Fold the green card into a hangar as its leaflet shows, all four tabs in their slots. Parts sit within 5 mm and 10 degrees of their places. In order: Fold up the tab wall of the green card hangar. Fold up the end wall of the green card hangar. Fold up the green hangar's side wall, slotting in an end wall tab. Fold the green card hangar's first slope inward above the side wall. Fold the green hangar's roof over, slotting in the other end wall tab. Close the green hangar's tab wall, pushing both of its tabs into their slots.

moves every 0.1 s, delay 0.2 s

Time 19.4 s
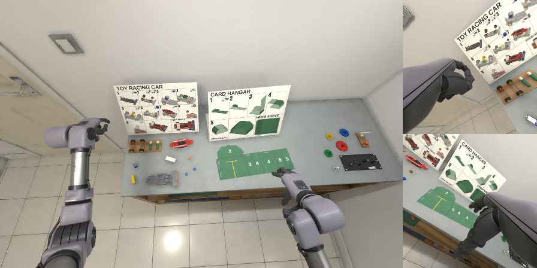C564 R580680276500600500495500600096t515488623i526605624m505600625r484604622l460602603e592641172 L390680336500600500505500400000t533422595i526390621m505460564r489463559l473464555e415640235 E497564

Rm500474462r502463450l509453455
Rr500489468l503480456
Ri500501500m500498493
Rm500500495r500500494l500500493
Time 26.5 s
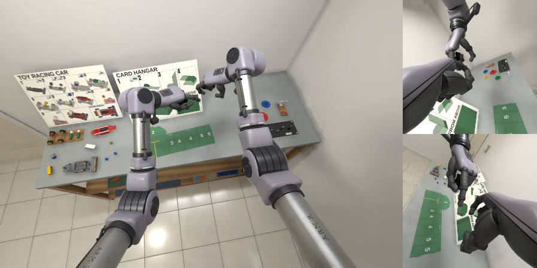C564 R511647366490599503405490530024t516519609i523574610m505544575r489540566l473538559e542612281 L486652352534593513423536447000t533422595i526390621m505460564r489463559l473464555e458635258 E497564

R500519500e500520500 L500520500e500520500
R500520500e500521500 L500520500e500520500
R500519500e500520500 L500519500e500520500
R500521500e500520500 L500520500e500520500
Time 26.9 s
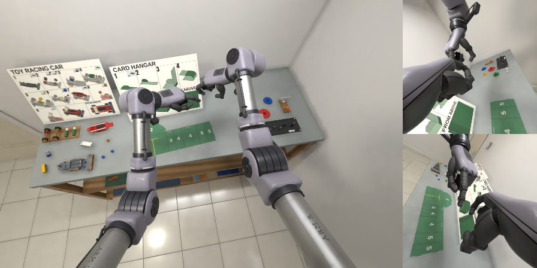C564 R508649367490599503405490530024t516519609i523574610m505544575r489540566l473538559e539613282 L483653353534593513423536447000t533422595i526390621m505460564r489463559l473464555e455636259 E497564

R500520500e500520500 L500520500e500520500
R500520500e500521500 L500520500e500520500
R500519500e500520500 L500519500e500520501
R500520500e500520500 L500520501e500520500
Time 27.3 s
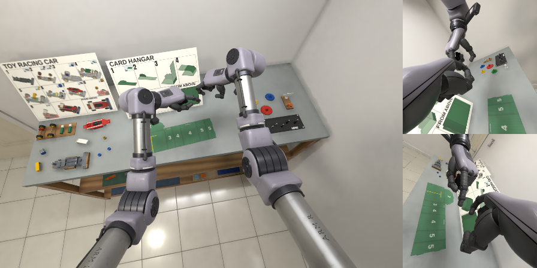C564 R510648365490599503405490529024t516519609i523574610m505544575r489540566l473538559e541611280 L484652351534593513424536446000t533422595i526390621m505460564r489463559l473464555e457634256 E497564

R500521500e500521500 L500521501e500521500
R500520500e500521500 L500519500e500521500
R500521500e500522500 L500521500e500522500
R500522500e500521500 L500522500e500521500
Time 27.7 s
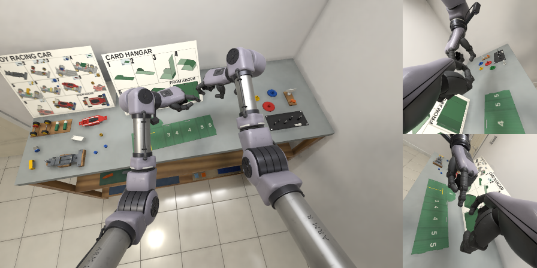C564 R510648365490599503405490529024t516519609i523574610m505544575r489540566l473538559e542612281 L485652351534593513424536446000t533422595i526390621m505460564r489463559l473464555e458635257 E497564

R500521500e500521500 L500521500e500521500
R500522500e500522500 L500522500e500522500
R500521500e500522500 L500522500e500522500
R500521500e500521500 L500521500e500521500
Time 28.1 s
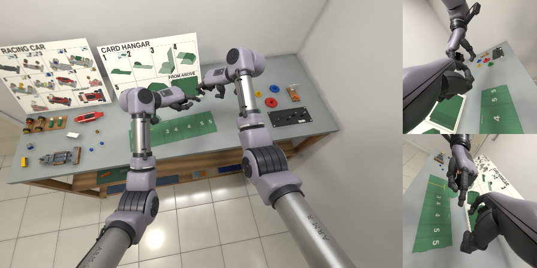C564 R507646363490599503405490529024t516519609i523574610m505544575r489540566l473538559e538609278 L481650350534593513423536447000t533422595i526390621m505460564r489463559l473464555e454632255 E497564

R500521500e500521500 L500520500e500521500
R500521500e500521500 L500521500e500521500
R500521500e500521500 L500521500e500521500
R500520500e500521500 L500520500e500521500
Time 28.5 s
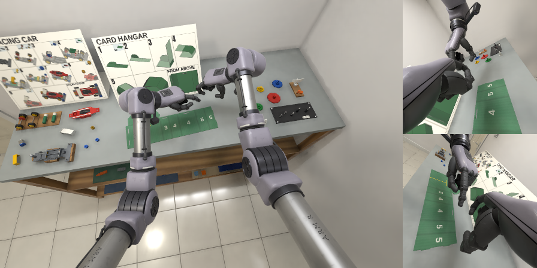C564 R510646368490599503405490529024t516519609i523574610m505544575r489540566l473538559e540611283 L484650354534593513423536447000t533422595i526390621m505460564r489463559l473464555e456634260 E497564

R500521500e500521500 L500520500e500521500
R500521500e500521500 L500521500e500521500
R500521500e500521500 L500521500e500521500
R500520500e500521500 L500521500e500521500
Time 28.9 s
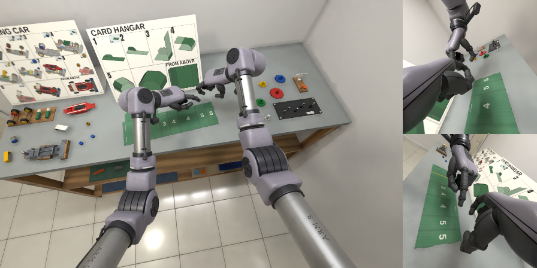C564 R509647367490599503405490529024t516519609i523574610m505544575r489540566l473538559e539611282 L483651353534593513423536447000t533422595i526390621m505460564r489463559l473464555e456634259 E497564

R500518500e500521500 L500518500e500521500
R500514500e500519500 L500514500e501519501
R500510500e500514500 L500510500e500514501
R500506500e500507500 L500507500e500507500
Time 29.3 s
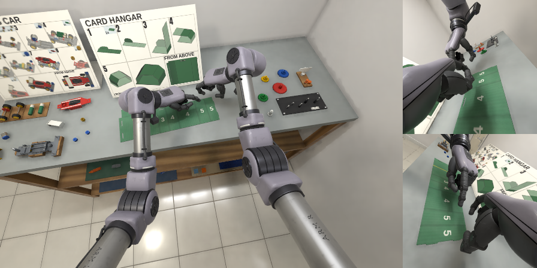C564 R507647365490599503405490530024t516519609i523574610m505544575r489540566l473538559e538612280 L481651351534593513423536447000t533422595i526390621m505460564r489463559l473464555e454635257 E497564

hold
R500502500
hold
R500501500
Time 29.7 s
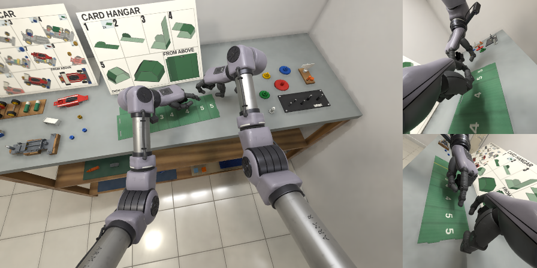C564 R508643366490599503405490529024t516519609i523574610m505544575r489540566l473538559e539608281 L482647352534593513424536446000t533422595i526390621m505460564r489463559l473464555e456631258 E497564

hold
L500501500
L501504500
L501508500
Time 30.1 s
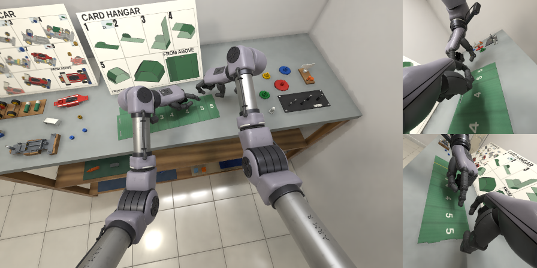C564 R508644366490599503405490529024t516519609i523574610m505544575r489540566l473538559e539608281 L482648352534593513424536446000t533422595i526390621m505460564r489463559l473464555e456631257 E497564

L502513500
L503517501
L503519501
L502518500
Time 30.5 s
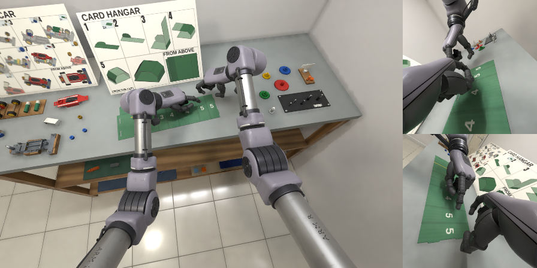C564 R508644366490599503405490529024t516519609i523574610m505544575r489540566l473538559e539608281 L483653352534593513424536446000t533422595i526390621m505460564r489463559l473464555e456632257 E497564

L501515500
L500511500
L500507500
L500507499i500503501
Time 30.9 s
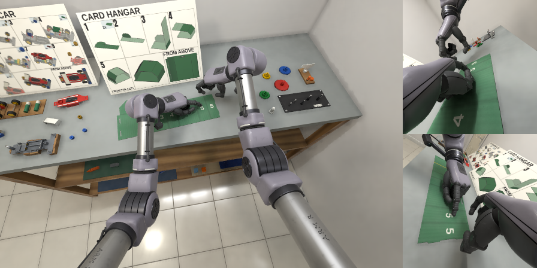C564 R508644366490599503405490529024t516519609i523574610m505544575r489540566l473538559e539608281 L484659352535593513424536446000t533422595i527387620m505460564r489463559l473464555e456633256 E497564

hold
Li499505502
hold
Lt500502502i499506502
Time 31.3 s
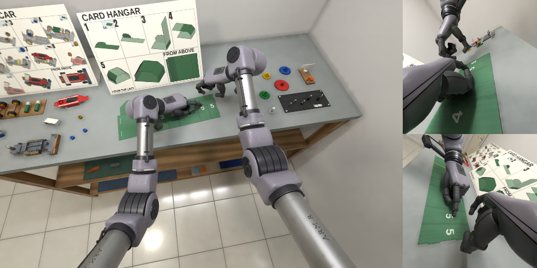C564 R508644366490599503405490529024t516519609i523574610m505544575r489540566l473538559e539608281 L484659352535592514424537447000t533421593i527386620m505460564r489463559l473464555e456633255 E497564

Li499507503
L501505498
L501505496t500502502i499507503
L502505493t500503503i499509503
L502505489
L502505486i499509503
L502506485i499509503
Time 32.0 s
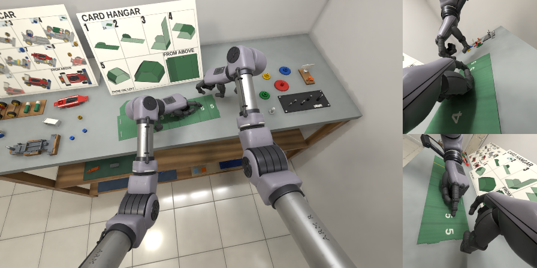C564 R508644366490599503405490529024t516519609i523574610m505544575r489540566l473538559e539609281 L484659351535592514424537446000t532422594i527388620m505460564r489463559l473464555e456634253 E497564

L502506486
L502506487t501502502i499510504
L502506489
L501506491
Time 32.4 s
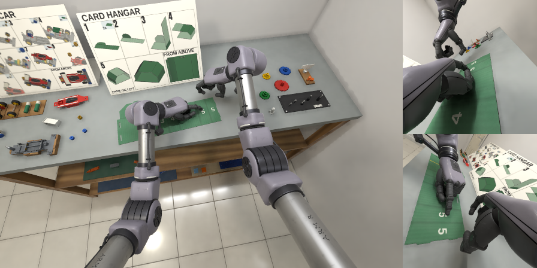C564 R508644366490599503405490529024t516519609i523574610m505544575r489540566l473538559e539608281 L485659347535592514424537446000t532422594i527388620m505460564r489463559l473464555e458637250 E497564

hold
hold
hold
R500505499 Lt500501502
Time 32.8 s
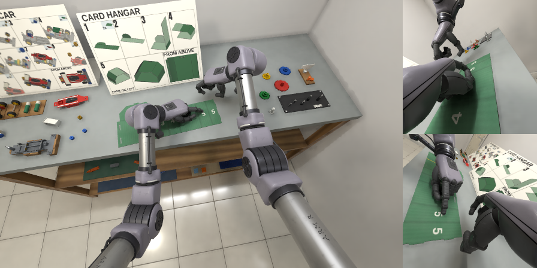C564 R508644366490599503405490529024t516519609i523574610m505544575r489540566l473538559e539609281 L485659345536592514425537446000t533422595i527388621m505460564r489463559l473464555e458638248 E497564

R501509500 L500506497
R503514501 L500506498i499511503
R504518502 Lt499501501
R503520502 L500506499i499511503
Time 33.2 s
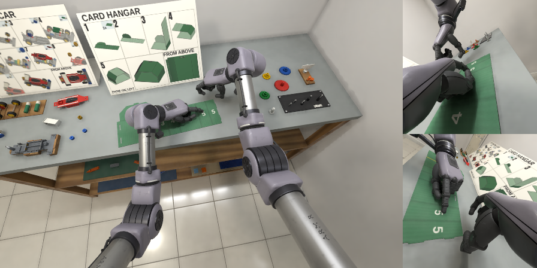C564 R508647366490599503405490529024t516519609i523574610m505544575r489540566l473538559e540608281 L485659345536592514425537446000t533422595i527388621m505460564r489463559l473464555e458638249 E497564

R502518501 Li499511503
R501513500 Lt500501500i499511503
R501509500 L499506498499500502500
R500506500 Li499511504
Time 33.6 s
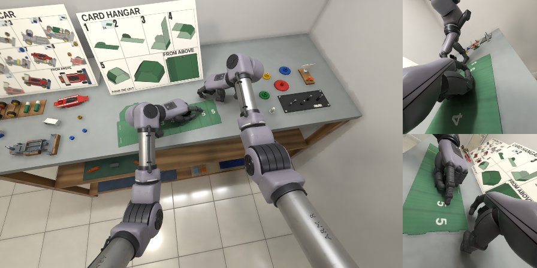C564 R509654367490599503405490529024t516519609i523574610m505544575r489540566l473538559e541607282 L485659345536592514424538446000t532422595i526390621m505460564r489463559l473464555e458637249 E497564

R500506499 Lt500500501i499511504
R499505498500499501500
R499505498t498499501
hold
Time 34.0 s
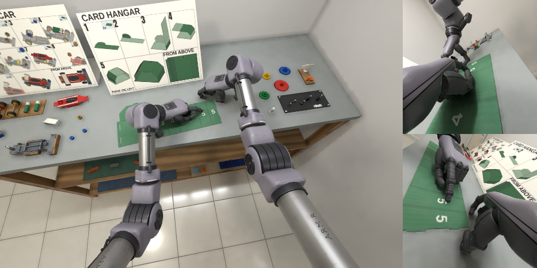C564 R509655368491600503405490529024t517520607i523574610m505544575r489540566l473538559e541607282 L485659345536592515425538447000t533423595i526390621m505460564r489463559l473464555e458638249 E497564

hold
R498504497t498499502
R496503496 Lt500500499
R493503495t498499502
R492503495t499500502
